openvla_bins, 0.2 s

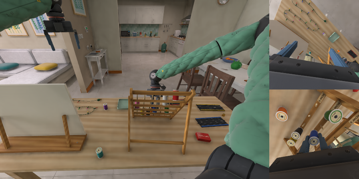R 136 118 677, -3 100 4, 74 5 -67, 29. L -375 -233 550, 0 85 53, 88 -25 40, 110. Base. Camera 1373, 0 -85 -53

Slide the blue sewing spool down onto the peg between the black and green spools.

128 128 127 128 128 128 100 128 128 128 128 128 128 255 128 128 128
